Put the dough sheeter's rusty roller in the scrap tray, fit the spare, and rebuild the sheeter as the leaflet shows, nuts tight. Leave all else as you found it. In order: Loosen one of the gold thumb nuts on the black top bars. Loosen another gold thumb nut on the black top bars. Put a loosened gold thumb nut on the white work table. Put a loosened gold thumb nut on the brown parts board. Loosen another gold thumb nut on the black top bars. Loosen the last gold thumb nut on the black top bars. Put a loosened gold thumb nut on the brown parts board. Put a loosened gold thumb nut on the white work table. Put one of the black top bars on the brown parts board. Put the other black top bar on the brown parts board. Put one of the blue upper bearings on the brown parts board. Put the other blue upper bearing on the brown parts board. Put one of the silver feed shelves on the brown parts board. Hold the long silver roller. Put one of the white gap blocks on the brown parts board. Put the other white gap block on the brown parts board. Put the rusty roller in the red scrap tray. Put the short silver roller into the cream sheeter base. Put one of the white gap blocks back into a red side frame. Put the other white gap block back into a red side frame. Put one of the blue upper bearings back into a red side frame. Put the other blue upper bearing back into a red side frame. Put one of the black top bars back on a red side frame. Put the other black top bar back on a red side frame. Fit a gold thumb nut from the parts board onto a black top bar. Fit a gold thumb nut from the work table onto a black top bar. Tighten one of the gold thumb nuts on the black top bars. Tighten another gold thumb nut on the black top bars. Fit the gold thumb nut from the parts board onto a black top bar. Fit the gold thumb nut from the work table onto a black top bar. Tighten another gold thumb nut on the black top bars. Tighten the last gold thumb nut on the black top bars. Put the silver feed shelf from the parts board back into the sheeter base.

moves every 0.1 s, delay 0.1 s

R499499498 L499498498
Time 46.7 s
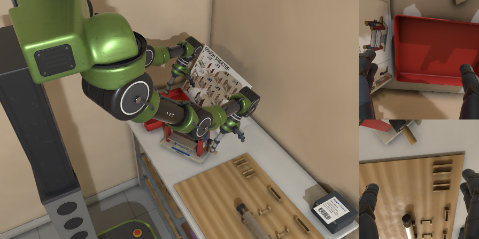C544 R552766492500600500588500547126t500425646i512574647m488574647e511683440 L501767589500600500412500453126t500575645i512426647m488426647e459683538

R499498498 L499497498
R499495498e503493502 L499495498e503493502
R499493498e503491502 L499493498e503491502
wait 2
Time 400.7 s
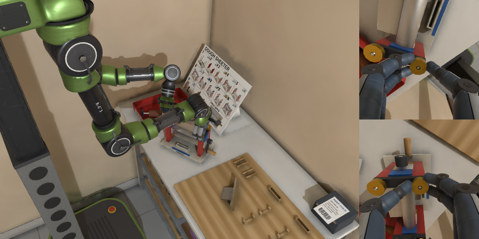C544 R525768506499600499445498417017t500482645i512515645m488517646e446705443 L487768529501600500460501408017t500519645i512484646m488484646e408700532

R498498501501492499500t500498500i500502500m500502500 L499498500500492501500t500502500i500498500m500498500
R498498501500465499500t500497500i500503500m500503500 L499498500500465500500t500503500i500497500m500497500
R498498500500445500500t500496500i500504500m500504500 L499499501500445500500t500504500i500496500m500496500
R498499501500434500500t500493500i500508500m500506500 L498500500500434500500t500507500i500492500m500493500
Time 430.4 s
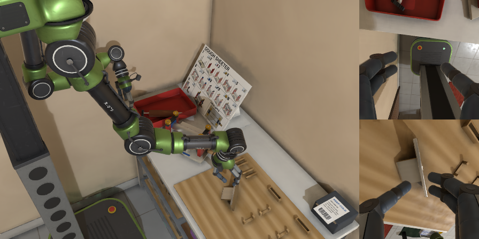C544 R552780452530595489589468467025t500480645i512521646m488521646e468700439 L439757550500600500552500414068t500544645i512458646m488458646e358705517

R502507497t500507498i500493499m500494499 L498500501500497500500
Rt500510497i500492498m500493498 L499500500
Rt500507498m500494499
Rt500493503i500505502m500504502
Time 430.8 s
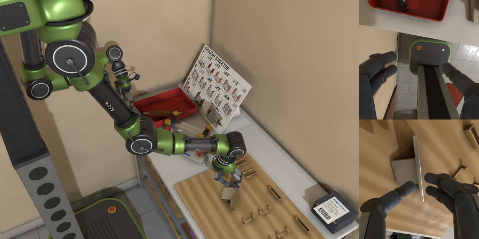C544 R553783451533594490590466473012t500487642i512515645m488516645e469699439 L438757550500600500555500417069t500544645i512457646m488458646e357705516

Ri500506502
R499499500t500491503i500506502
hold
R500499501m500501500
hold
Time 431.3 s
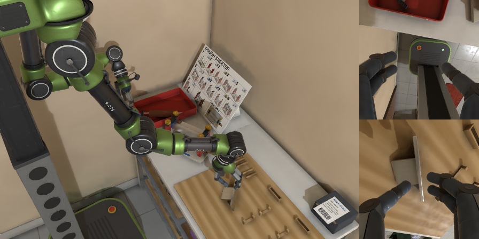C544 R553783451533594490590466473025t500478646i512520647m488520647e469699439 L438757550500600500555500417069t500544645i512457646m488458646e357705516

hold
hold
R500501500
R502508499500499500500
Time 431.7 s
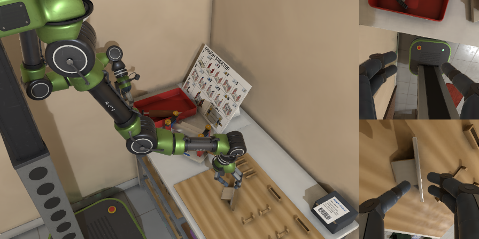C544 R554783451533594490590466473026t500478646i512521647m488521647e469699440 L438757550500600500555500417069t500544645i512457646m488458646e357705516

R505516497501498500500
R508525496
R509528496500498500500
R507521498
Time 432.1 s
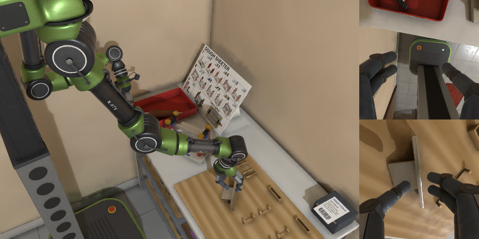C544 R556788450533594491590466475026t500478646i512521647m488521647e473698440 L438757550500600500555500417069t500544645i512457646m488458646e357705516

hold
hold
R499500500
hold
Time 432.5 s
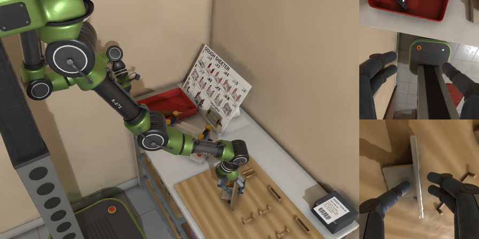C544 R557793450533594491591466476026t500478646i512521647m488521647e478695440 L438757550500600500555500417069t500544645i512457646m488458646e357705516

Rt500506500i500495500m500495500
hold
Rt500506500i500494500m500495500
Rt500506500i500494500m500495500
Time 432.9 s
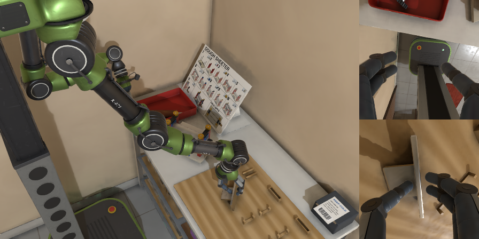C544 R557793450533594491591466476018t500483646i512517647m488517647e478695440 L438757550500600500555500417069t500544645i512457646m488458646e357705516

Rt500506500i500494500m500495500
Rt500506500i500494500m500495500
Rt500501500i500494500m500494500
Ri500497500m500494500
